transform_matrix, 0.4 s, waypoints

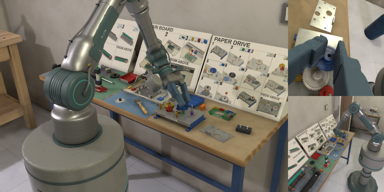R 381 -294 90, -50 -59 -63, -83 54 16, 17. Base. Camera -778 -559 741, 83 31 -46, 33 -94 -6
matrix: -0.245 -0.828 -0.504 0.381 -0.598 0.538 -0.594 -0.294 0.763 0.156 -0.627 0.090; gripper: 0.017
base: 0.000 0.000 0.000

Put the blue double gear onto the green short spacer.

matrix: -0.246 -0.828 -0.504 0.382 -0.588 0.541 -0.601 -0.295 0.770 0.148 -0.620 0.088; gripper: 0.014
